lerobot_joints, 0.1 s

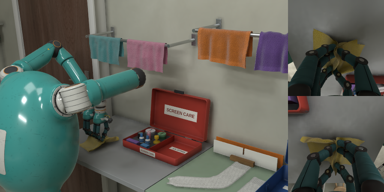R joints 101 27 -100 101 89 -62 -88, 370 28 53, 0 3 -100, -100 -3 0, 0, tips 0 -6 146, 12 10 146, -12 9 147. L joints 113 44 -122 116 -90 43 90, 374 108 54, 1 -3 -100, 100 2 1, 0, tips 0 11 145, 12 -8 146, -12 -5 146. Torso joints 477. Base. Camera -788 -1342 846, 70 64 -31, 67 -74 -4
{"right_j1.pos": 101.3, "right_j2.pos": 27.4, "right_j3.pos": -99.8, "right_j4.pos": 101.0, "right_j5.pos": 88.7, "right_j6.pos": -62.0, "right_j7.pos": -88.0, "right_grip.pos": 0, "right_thumb_x.pos": 0.0, "right_thumb_y.pos": -6.4, "right_thumb_z.pos": 145.8, "right_index_x.pos": 11.5, "right_index_y.pos": 9.5, "right_index_z.pos": 146.1, "right_middle_x.pos": -11.5, "right_middle_y.pos": 8.7, "right_middle_z.pos": 147.3, "left_j1.pos": 113.1, "left_j2.pos": 44.0, "left_j3.pos": -122.3, "left_j4.pos": 115.8, "left_j5.pos": -89.9, "left_j6.pos": 43.0, "left_j7.pos": 89.5, "left_grip.pos": 0, "left_thumb_x.pos": 0.0, "left_thumb_y.pos": 10.9, "left_thumb_z.pos": 144.9, "left_index_x.pos": 11.5, "left_index_y.pos": -7.7, "left_index_z.pos": 145.8, "left_middle_x.pos": -11.5, "left_middle_y.pos": -4.6, "left_middle_z.pos": 146.5, "t1.pos": 476.7, "forward.pos": 0.0, "left.pos": 0.0, "turn_left.pos": 0.0}

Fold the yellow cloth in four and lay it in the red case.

{"right_j1.pos": 102.6, "right_j2.pos": 29.0, "right_j3.pos": -98.6, "right_j4.pos": 103.1, "right_j5.pos": 89.8, "right_j6.pos": -63.1, "right_j7.pos": -87.2, "right_grip.pos": 0, "right_thumb_x.pos": 0.0, "right_thumb_y.pos": 17.3, "right_thumb_z.pos": 131.5, "right_index_x.pos": 11.5, "right_index_y.pos": -7.2, "right_index_z.pos": 137.8, "right_middle_x.pos": -11.5, "right_middle_y.pos": -10.9, "right_middle_z.pos": 137.6, "left_j1.pos": 114.7, "left_j2.pos": 45.5, "left_j3.pos": -121.0, "left_j4.pos": 116.9, "left_j5.pos": -86.9, "left_j6.pos": 44.6, "left_j7.pos": 87.2, "left_grip.pos": 0, "left_thumb_x.pos": 0.0, "left_thumb_y.pos": -10.1, "left_thumb_z.pos": 133.5, "left_index_x.pos": 11.5, "left_index_y.pos": 7.4, "left_index_z.pos": 138.5, "left_middle_x.pos": -11.5, "left_middle_y.pos": 12.9, "left_middle_z.pos": 137.7, "t1.pos": 476.7, "forward.pos": 0.0, "left.pos": 0.0, "turn_left.pos": 0.0}
